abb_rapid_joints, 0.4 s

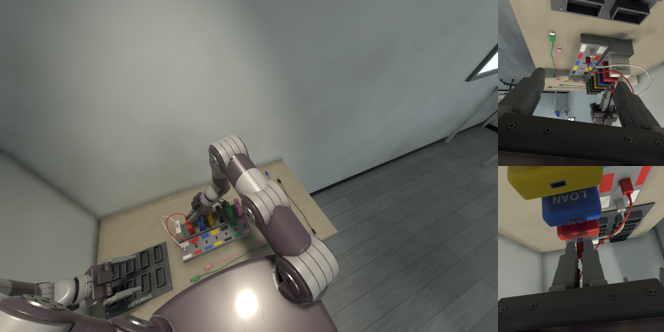R joints -13 69 -6 103 -91 -44 19, 453 64 143, -1 71 -71, -100 -1 0, 11. L joints 50 28 43 100 -133 -49 -2, 298 282 192, 15 -67 -73, 99 8 13, 94. Torso joints 843. Base. Camera 15 -29 910, 61 -26 -75, -39 -92 0
T_ROB_R: MoveAbsJ [-13.4,69.3,-6.0,102.9,-91.4,-43.7,19.4], vmax, fine, tool0;
T_ROB_R: g_MoveTo 10.7;
T_ROB_L: MoveAbsJ [49.9,28.2,43.0,99.8,-133.4,-48.9,-1.8], vmax, fine, tool0;
T_ROB_L: g_MoveTo 94.0;
Set_torso [842.7];
Set_base [0.0,0.0,0.0];

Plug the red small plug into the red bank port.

T_ROB_R: MoveAbsJ [-13.7,69.9,-5.9,102.4,-90.8,-43.5,19.1], vmax, fine, tool0;
T_ROB_R: g_MoveTo 5.5;
Set_base [0.1,0.1,0.0];
